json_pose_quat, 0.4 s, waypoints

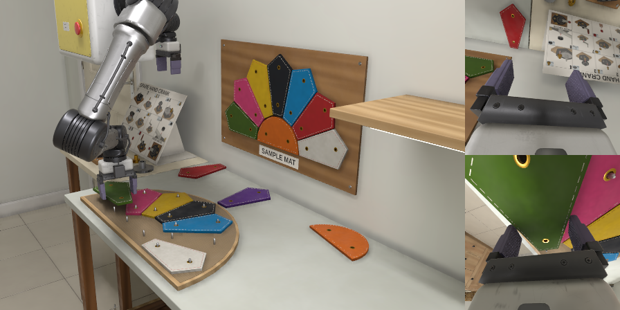R -9 -41 64, -1 -7 -100, 99 -14 0, 85. L 346 255 378, 0 0 -100, 0 100 0, 94. Base. Camera -551 -1387 639, 56 77 -31, 81 -59 0
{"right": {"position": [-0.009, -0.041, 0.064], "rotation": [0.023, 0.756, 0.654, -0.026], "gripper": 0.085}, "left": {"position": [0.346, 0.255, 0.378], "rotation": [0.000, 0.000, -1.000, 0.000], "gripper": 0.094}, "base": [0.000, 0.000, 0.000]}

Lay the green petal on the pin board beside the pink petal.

{"right": {"position": [-0.030, -0.041, 0.056], "rotation": [0.021, 0.785, 0.618, -0.027], "gripper": 0.072}, "left": {"position": [0.346, 0.254, 0.378]}}
